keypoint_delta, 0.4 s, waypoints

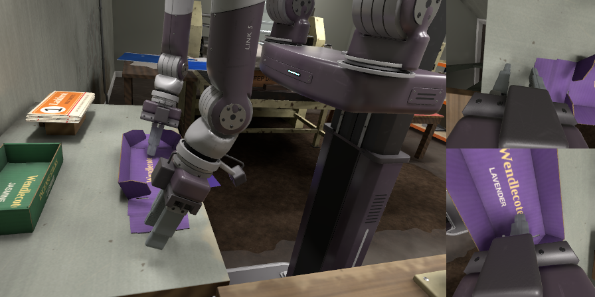R -149 340 700, -16 93 -34, -96 -23 -18, 0. L -72 323 379, -39 91 -12, -26 2 97, 42. Base. Camera 357, 5 41 91, 99 -11 0

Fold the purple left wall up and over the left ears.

R501507500501499500501499500 L501520497500500499500499499 B500500500
